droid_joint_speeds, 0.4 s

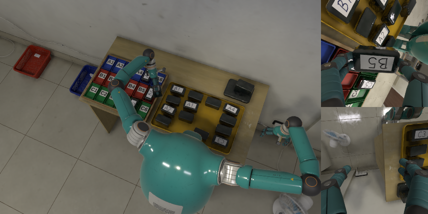R joints 37 104 -28 114 108 -80 -60, 355 -412 214, -4 11 -99, 6 99 11, 111, tips 0 -65 145, 12 64 146, -12 64 146. L joints 69 69 -58 73 -65 102 -129, 434 340 155, -44 -36 -82, -71 -42 56, 94, tips 0 59 146, 12 -52 147, -12 -52 147. Torso joints 467. Base. Camera -323 -130 1753, 36 22 -90, 40 -91 -6

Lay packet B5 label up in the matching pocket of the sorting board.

[-0.12, 0.24, -0.04, 0.10, -0.14, 0.20, -0.14, 0.12, 0.000, 0.000, 0.000, 0.000, 0.000, 0.000, 0.000, 0.000, 0.000, -0.27, 0.54, 0.10, 0.60, -0.64, -0.59, -0.92, 0.37, 0.000, 0.000, 0.000, 0.000, 0.000, 0.000, 0.000, 0.000, 0.000, 0.000, 0.000, 0.000, 0.000]
